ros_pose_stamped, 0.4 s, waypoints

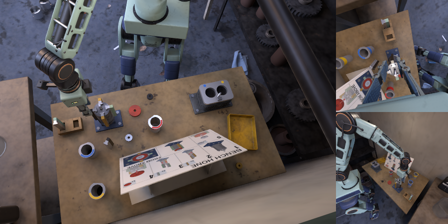R 478 -190 998, 1 0 -100, -95 -32 -1, 32. Base. Camera 755 71 1765, -35 4 -94, -7 100 7
pose: {position: {x: 0.4779, y: -0.1898, z: 0.9978}, orientation: {x: -0.813, y: 0.583, z: -0.003, w: 0.002}}
gripper: {position: 0.0316}
base: {forward: 0.0000, left: 0.0000, turn_left: 0.000}

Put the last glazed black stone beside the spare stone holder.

pose: {position: {x: 0.4780, y: -0.1897, z: 0.9579}, orientation: {x: -0.813, y: 0.583, z: -0.004, w: 0.002}}
base: {forward: -0.0002, left: -0.0002, turn_left: 0.000}
